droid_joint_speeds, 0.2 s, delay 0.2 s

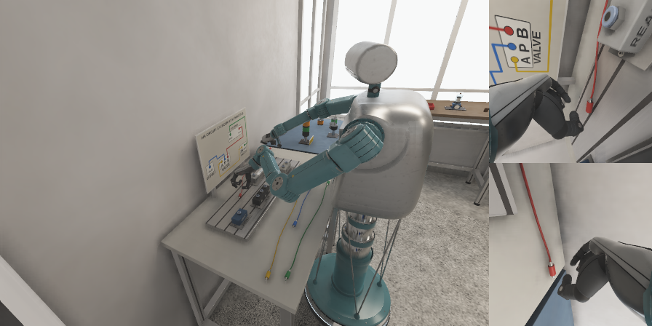R joints 74 35 -99 61 24 -51 40, 650 -390 894, 11 -63 -77, 98 17 0, 13, tips 17 27 106, 18 66 108, 6 44 75. L joints 49 11 -59 79 -9 -98 35, 553 184 915, -5 62 -78, -100 -7 1, 13, tips 18 -27 106, 17 -67 108, 6 -43 74. Torso joints 372. Base. Camera 14 938 1589, 47 -73 -49, -86 -50 -9

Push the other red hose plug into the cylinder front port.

[-0.16, -0.17, 0.02, -0.35, -0.08, 0.16, 0.07, 0.87, 0.000, 0.000, 0.000, 0.000, 0.000, 0.000, 0.000, 0.000, 0.000, -0.15, 0.07, 0.00, -0.07, -0.01, 0.37, 0.08, 0.87, 0.000, 0.000, 0.000, 0.000, 0.000, 0.000, 0.000, 0.000, 0.000, 0.000, 0.000, 0.000, 0.00]
